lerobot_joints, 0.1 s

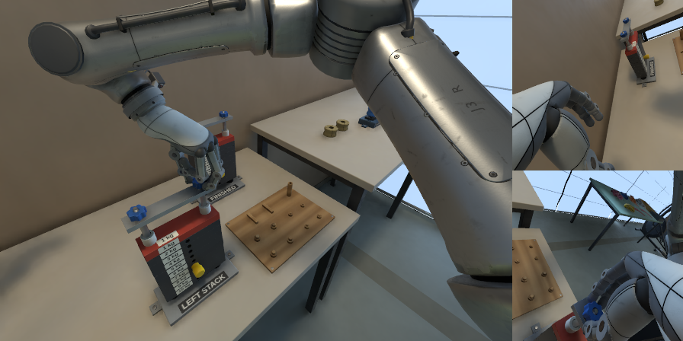R joints 119 25 -84 92 137 -114 -152, 493 28 305, 0 0 -100, -47 -88 0, 24, tips 15 27 134, 26 67 135, 7 67 136, -11 44 71. L joints 100 106 -76 119 110 -65 13, 535 418 372, -1 0 -100, -91 42 0, 62, tips 12 -12 134, 26 -90 135, 7 -90 135, -11 -43 71. Torso joints 617. Base. Head -11 36. Camera 140 -14 572, 79 -15 -59, -19 -98 0
{"right_j1.pos": 119.3, "right_j2.pos": 25.0, "right_j3.pos": -83.9, "right_j4.pos": 91.5, "right_j5.pos": 136.8, "right_j6.pos": -114.3, "right_j7.pos": -152.4, "right_grip.pos": 23, "right_thumb_x.pos": 14.7, "right_thumb_y.pos": 27.0, "right_thumb_z.pos": 134.4, "right_index_x.pos": 25.6, "right_index_y.pos": 67.0, "right_index_z.pos": 135.4, "right_middle_x.pos": 7.0, "right_middle_y.pos": 67.0, "right_middle_z.pos": 135.7, "right_ring_x.pos": -10.7, "right_ring_y.pos": 43.5, "right_ring_z.pos": 71.4, "left_j1.pos": 99.5, "left_j2.pos": 106.0, "left_j3.pos": -75.8, "left_j4.pos": 119.1, "left_j5.pos": 109.5, "left_j6.pos": -64.6, "left_j7.pos": 12.5, "left_grip.pos": 60, "left_thumb_x.pos": 12.2, "left_thumb_y.pos": -11.8, "left_thumb_z.pos": 133.8, "left_index_x.pos": 25.9, "left_index_y.pos": -89.7, "left_index_z.pos": 135.0, "left_middle_x.pos": 7.2, "left_middle_y.pos": -90.0, "left_middle_z.pos": 135.0, "left_ring_x.pos": -10.7, "left_ring_y.pos": -43.2, "left_ring_z.pos": 71.1, "t1.pos": 617.2, "forward.pos": 0.0, "left.pos": 0.0, "turn_left.pos": 0.0, "pan.pos": -10.9, "tilt.pos": 35.8}

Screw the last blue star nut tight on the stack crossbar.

{"right_j1.pos": 119.3, "right_j2.pos": 24.9, "right_j3.pos": -84.3, "right_j4.pos": 90.5, "right_j5.pos": 138.1, "right_j6.pos": -114.1, "right_j7.pos": -150.3, "right_grip.pos": 7, "right_thumb_x.pos": 15.7, "right_thumb_y.pos": 37.0, "right_thumb_z.pos": 132.4, "right_index_x.pos": 24.6, "right_index_y.pos": 60.0, "right_index_z.pos": 134.4, "right_middle_x.pos": 7.1, "right_middle_y.pos": 64.0, "right_middle_z.pos": 133.7, "right_ring_x.pos": -10.7, "right_ring_y.pos": 43.5, "right_ring_z.pos": 69.3, "left_j1.pos": 99.5, "left_j2.pos": 106.0, "left_j3.pos": -75.8, "left_j4.pos": 119.0, "left_j5.pos": 109.5, "left_j6.pos": -64.5, "left_j7.pos": 12.5, "left_grip.pos": 59, "left_thumb_x.pos": 11.7, "left_thumb_y.pos": -11.6, "left_thumb_z.pos": 133.8, "left_index_x.pos": 25.9, "left_index_y.pos": -89.6, "left_index_z.pos": 135.0, "left_middle_x.pos": 7.2, "left_middle_y.pos": -90.7, "left_middle_z.pos": 134.9, "left_ring_x.pos": -10.8, "left_ring_y.pos": -43.2, "left_ring_z.pos": 70.7, "t1.pos": 617.2, "forward.pos": -0.1, "left.pos": 0.0, "turn_left.pos": 0.0, "pan.pos": -10.9, "tilt.pos": 35.8}
